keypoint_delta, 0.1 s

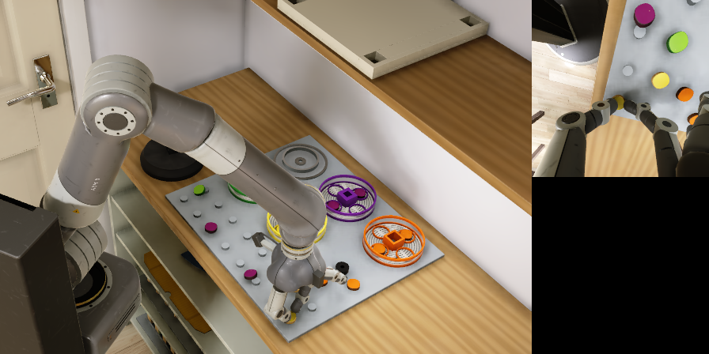R 97 1239 989, 0 100 0, 68 0 74, 9, tips 0 -17 175, 30 125 157, 0 15 178, -30 124 157. Base. Camera 1283, 3 67 74, 100 -4 0

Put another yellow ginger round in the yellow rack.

R500502500504501504498501497t500503500i500499500m500501500r500500500 B500500500
